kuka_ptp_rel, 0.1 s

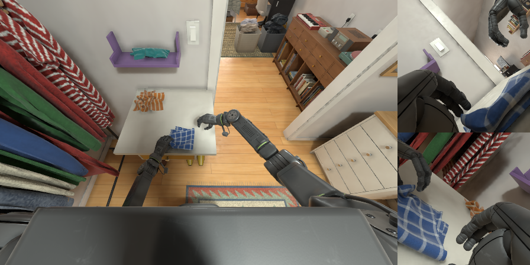R joints 35 17 -43 61 91 -48 -73, 561 -21 902, 11 36 -93, 29 88 37, 26, tips 13 20 104, 17 59 105, 4 59 105, -10 59 102, -23 61 92. L joints -9 8 -4 78 138 -27 -134, 488 164 848, 70 -29 -66, -61 24 -75, 30, tips 13 -18 105, 18 -61 105, 3 -61 105, -11 -61 102, -23 -62 92. Torso joints 867. Base. Head 0 57. Camera 123 1 1529, 54 0 -84, 0 -100 0

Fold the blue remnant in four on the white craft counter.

R: GRIP(25.9)
L: PTP_REL {A1 -0.05, A2 0.01, A3 0.06, A4 -0.01, A5 0.00, A6 -0.08, A7 0.00}
L: GRIP(27.5)
L: SET_thumb({thumb_x 0.0, thumb_y -2.9, thumb_z 0.0})
L: SET_index({index_x 0.0, index_y 2.5, index_z 0.0})
L: SET_middle({middle_x 0.0, middle_y 2.9, middle_z 0.0})
L: SET_ring({ring_x 0.0, ring_y 3.2, ring_z 0.7})
L: SET_little({little_x 0.0, little_y 2.6, little_z 0.0})
